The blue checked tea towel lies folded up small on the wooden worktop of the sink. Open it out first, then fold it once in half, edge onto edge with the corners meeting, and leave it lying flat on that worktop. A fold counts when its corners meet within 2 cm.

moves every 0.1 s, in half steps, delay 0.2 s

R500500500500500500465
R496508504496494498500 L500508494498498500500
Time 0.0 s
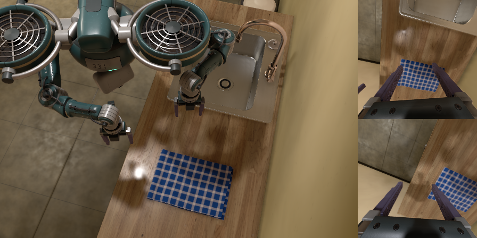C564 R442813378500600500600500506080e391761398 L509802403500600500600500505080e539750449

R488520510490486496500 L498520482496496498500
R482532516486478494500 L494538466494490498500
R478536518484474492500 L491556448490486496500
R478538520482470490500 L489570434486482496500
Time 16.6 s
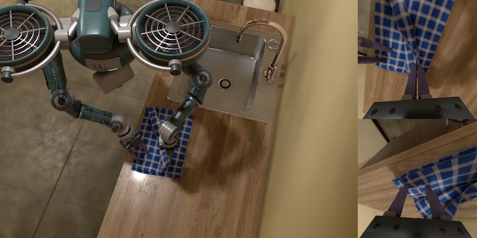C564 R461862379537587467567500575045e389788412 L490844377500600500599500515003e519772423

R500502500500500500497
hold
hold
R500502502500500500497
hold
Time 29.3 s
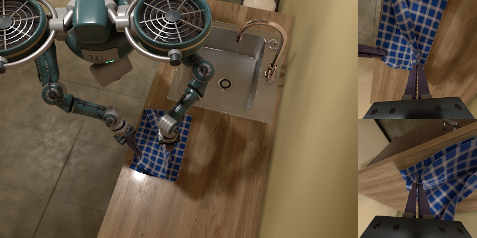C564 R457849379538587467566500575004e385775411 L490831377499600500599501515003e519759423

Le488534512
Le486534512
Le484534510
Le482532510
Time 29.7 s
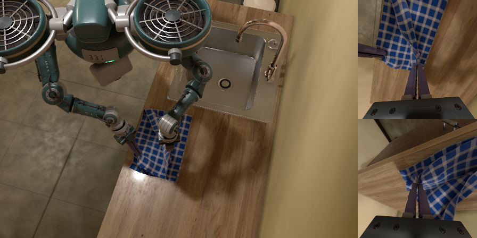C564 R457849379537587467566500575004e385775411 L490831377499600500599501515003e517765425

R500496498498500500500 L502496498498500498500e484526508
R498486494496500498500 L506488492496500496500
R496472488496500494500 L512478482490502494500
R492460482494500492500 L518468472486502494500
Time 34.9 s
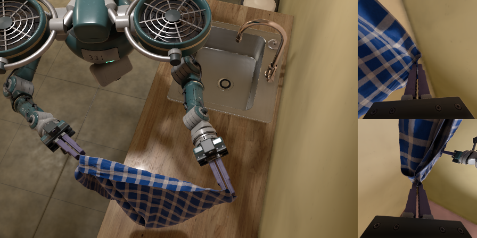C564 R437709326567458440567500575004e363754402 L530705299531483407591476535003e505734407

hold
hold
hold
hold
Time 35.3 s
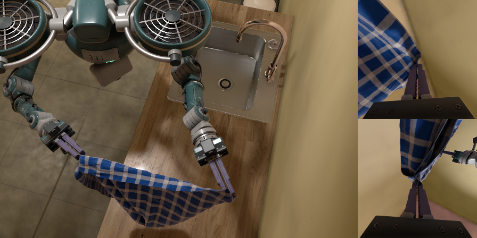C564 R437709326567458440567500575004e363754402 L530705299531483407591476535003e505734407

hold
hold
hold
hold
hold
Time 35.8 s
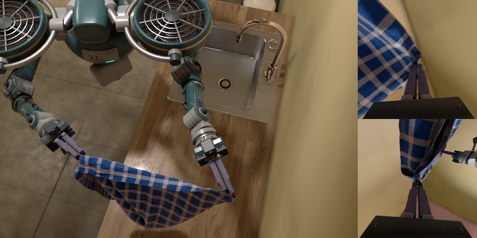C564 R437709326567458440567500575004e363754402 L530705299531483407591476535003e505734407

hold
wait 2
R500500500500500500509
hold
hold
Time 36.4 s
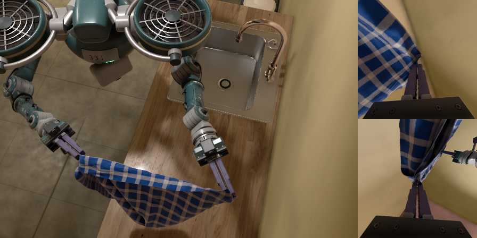C564 R437709326567458440567500575004e363754402 L530705299531483407591476535003e505734407

hold
R498500500500500500509
hold
hold
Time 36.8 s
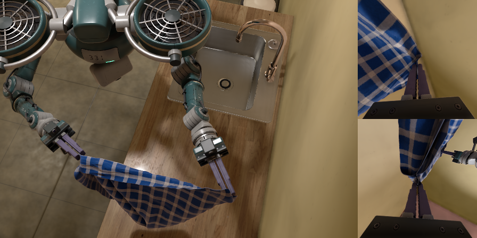C564 R437709326567458439567500575004e363754402 L530705299531483407591476535003e505734407

hold
hold
hold
hold
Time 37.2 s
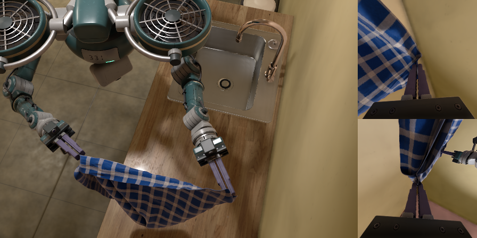C564 R437709326568458440567500575004e362754402 L530705299531483407591476535003e505734407

hold
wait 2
R494548510 L490550510
R488598522 L480600522e538590528
R484632530 L476632532e540604540
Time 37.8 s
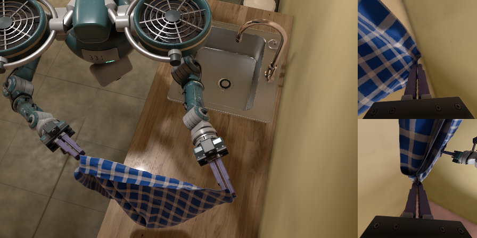C564 R436711326568458440567500575004e362756403 L529707300531483407591476535003e506737408

R488604524 L478602526e526574534
R494552512 L488554514
R502482494 L500484496
R512412480 L512414480
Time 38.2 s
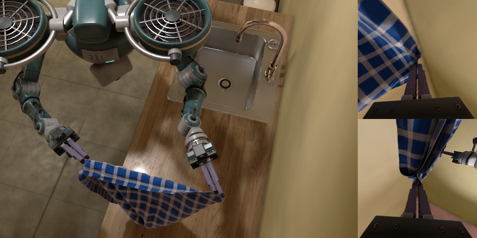C564 R434731331567458439567500575004e362770411 L526727305531483407591476535003e512753414

R518364470 L516366468
R514380474 L514380474
R506438486 L506436488
R500484496
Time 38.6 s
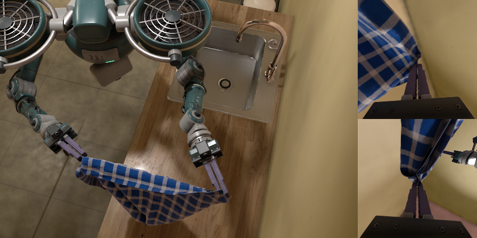C564 R437711326568457440566500575004e362756402 L528707300531483407591476535003e508737408

L500500500
hold
hold
hold
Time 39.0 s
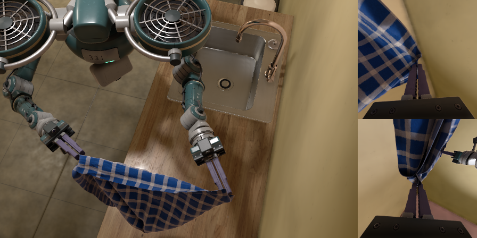C564 R437709326568458440567500575004e363754402 L528705300531483407591476535003e507734408

hold
hold
hold
hold
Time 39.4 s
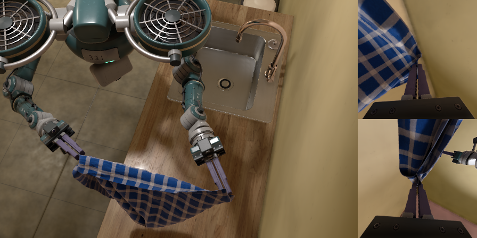C564 R437709326567458440567500575004e362754402 L528705300531483407591476535003e507734408

hold
hold
hold
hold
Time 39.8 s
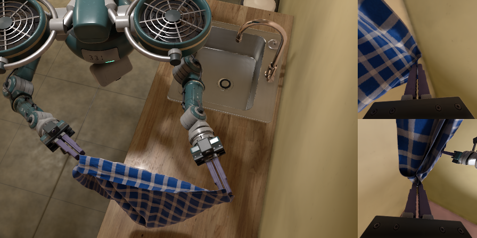C564 R437709326568458440567500575004e363754402 L528705300531483407591476535003e507734408

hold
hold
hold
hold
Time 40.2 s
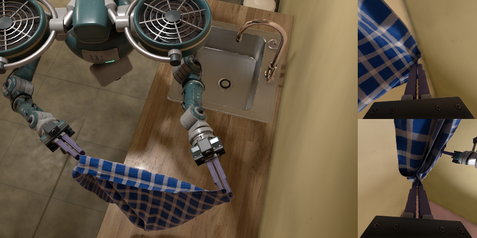C564 R437709326568458440567500575004e363754402 L528705300531483407591476535003e507734408

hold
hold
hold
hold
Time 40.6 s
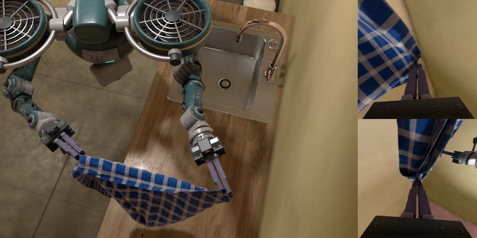C564 R437709326568458440567500575004e363754402 L528705300531483407591476535003e507734408

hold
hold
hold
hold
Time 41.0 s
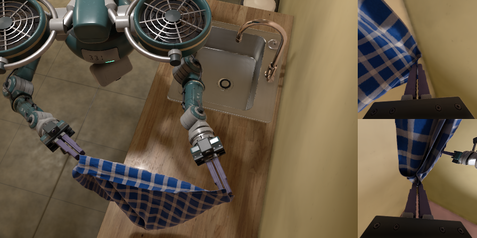C564 R437709326568458440567500575004e363754402 L528705300531483407591476535003e507734408

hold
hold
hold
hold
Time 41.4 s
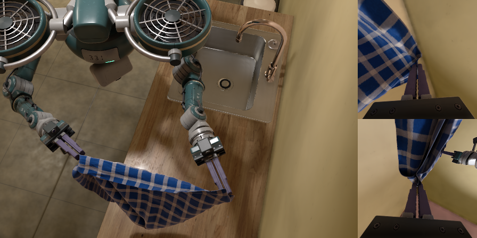C564 R437709326568458440567500575004e363754402 L528705300531483407591476535003e507734408

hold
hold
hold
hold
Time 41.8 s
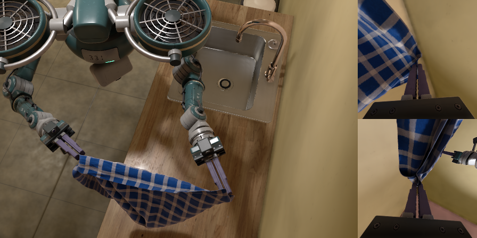C564 R437709326568458440567500575004e363754402 L528705300531483407591476535003e507734408

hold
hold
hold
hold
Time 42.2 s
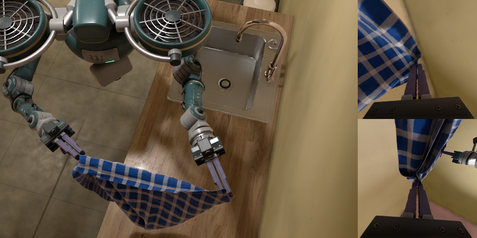C564 R437709326568458440567500575004e363754402 L528705300531483407591476535003e507734408

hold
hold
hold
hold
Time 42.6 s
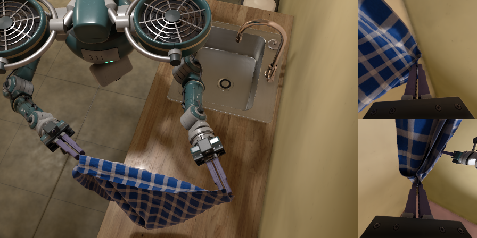C564 R437709326568458440567500575004e363754402 L528705300531483407591476535003e507734408

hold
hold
R498510504500500500507 L496498504496500498500
R494524508 L490498508492500498500
R492538512 L486498514488500496500
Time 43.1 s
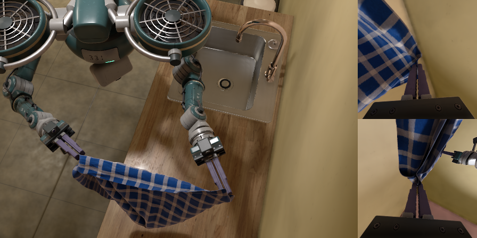C564 R436709326568458440567500575004e362754402 L528705300531482407591476535003e507735408

R490548516 L482494518484500494500
R488560520502500502500 L478492522480500492500
R486572522504500504500 L472490526476500492500
R488580524506500508500 L466488530474500492500
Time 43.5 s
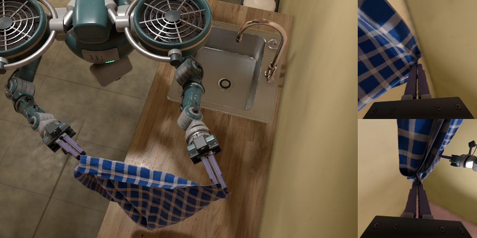C564 R434719329568459439567500575004e360762406 L525704303530471409590476537003e508742409

R490588526508500510500 L462488534474500492500
R496588524510498514500 L464488536476500492500e482550504
R502592524514496516500 L462486536478500492500
R508590524514496516500 L460486538480500494500
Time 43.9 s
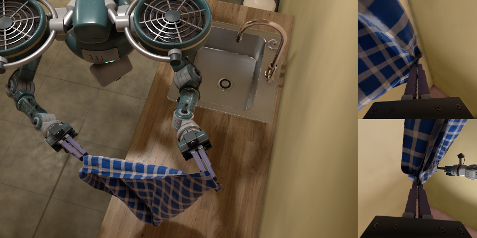C564 R432738335571468437566500575004e355769413 L517701311528453416588478541003e506752410

R514592524514496516500 L458484540480500494500
R520588522512496514500 L460486540484500494500
R526588520512496514500 L458484540486500496500
R536586520510498512500 L456484542488500496500
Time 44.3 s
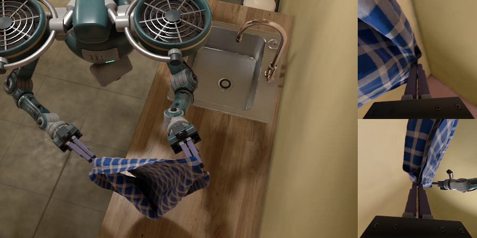C564 R436756339575481437564500577004e352771417 L509699319526443422588480544003e504760412

R542580518508498510500 L454484542488500496500
R550578515508496510500 L452484544490498496500
R554572513508496510500 L452484544
R564566513510498512500 L452482546496500500500
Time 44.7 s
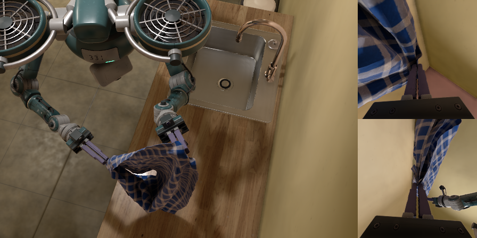C564 R445772343578490438563500578004e357777419 L499696327525437427587481546003e502764414

R568558513510498514500 L454484546
R564548509510498514500 L456482542
R558538507510498514500 L460484536e494502498
R548530506510498512500 L470486528
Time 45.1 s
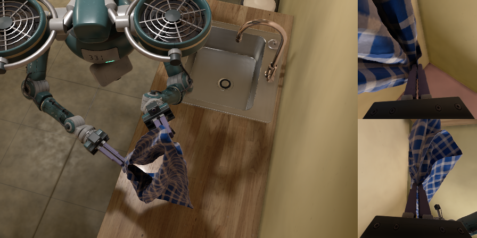C564 R456781345579499439561500579004e367780418 L491694335525436427587481545003e500767415

R538522504508498510500 L478488522
R524520502506500508500 L484490516498500500500
R516516500506500506500 L490490512
R506512500504500504507 L496492506
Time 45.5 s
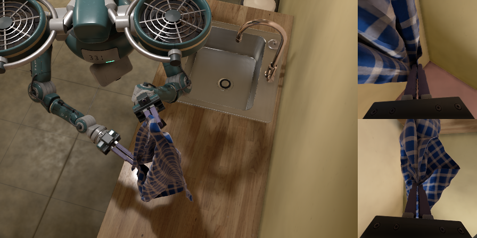C564 R465785346580506440560500580004e372779415 L486692340524436427587481546003e499767414

hold
hold
hold
hold
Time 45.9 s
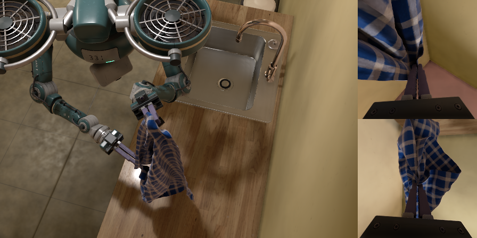C564 R466785346580507440560500580003e373779415 L485692341524436427587481545003e499768415

hold
hold
hold
hold
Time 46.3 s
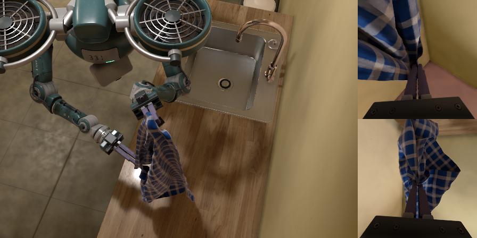C564 R466785346580506440560500580003e373779415 L485692341524436427587481546003e499768414

hold
hold
hold
hold
